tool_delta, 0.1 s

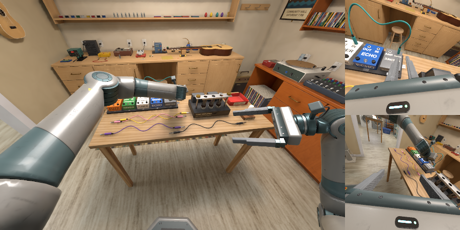R 255 340 316, -83 42 36, 34 -13 93, 128. L 19 445 738, -6 52 85, 89 -36 28, 24. Camera 579, 0 67 75, 100 0 0

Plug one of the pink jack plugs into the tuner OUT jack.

R500500500500500500500 L502503470485482466500
